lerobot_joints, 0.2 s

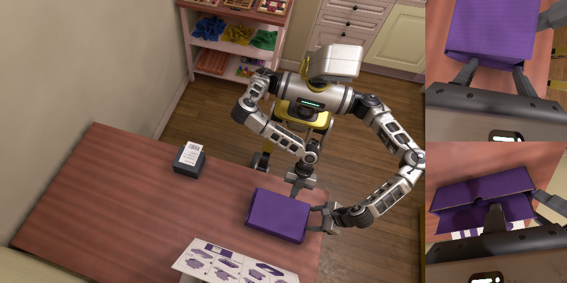R joints 112 6 -107 95 -99 73 -89, 482 39 966, 50 0 -87, -1 100 0, 0. L joints 100 39 -106 75 -49 64 -64, 536 130 943, 1 -57 -82, -100 -1 0, 70. Torso joints 356. Base. Camera 951 -96 2059, -47 -21 -86, -36 93 -3
{"right_j1.pos": 112.3, "right_j2.pos": 6.2, "right_j3.pos": -107.4, "right_j4.pos": 95.3, "right_j5.pos": -99.3, "right_j6.pos": 72.8, "right_j7.pos": -88.9, "right_grip.pos": 0, "left_j1.pos": 99.8, "left_j2.pos": 39.0, "left_j3.pos": -106.0, "left_j4.pos": 75.1, "left_j5.pos": -48.6, "left_j6.pos": 64.5, "left_j7.pos": -64.4, "left_grip.pos": 64, "t1.pos": 355.9, "forward.pos": 0.0, "left.pos": 0.0, "turn_left.pos": 0.0}

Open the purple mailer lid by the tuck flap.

{"right_j1.pos": 112.9, "right_j2.pos": 6.2, "right_j3.pos": -106.6, "right_j4.pos": 93.4, "right_j5.pos": -98.3, "right_j6.pos": 73.2, "right_j7.pos": -91.0, "right_grip.pos": 0, "left_j1.pos": 98.8, "left_j2.pos": 38.2, "left_j3.pos": -107.3, "left_j4.pos": 75.1, "left_j5.pos": -50.2, "left_j6.pos": 63.4, "left_j7.pos": -64.1, "left_grip.pos": 64, "t1.pos": 354.9, "forward.pos": -0.1, "left.pos": 0.0, "turn_left.pos": 0.0}
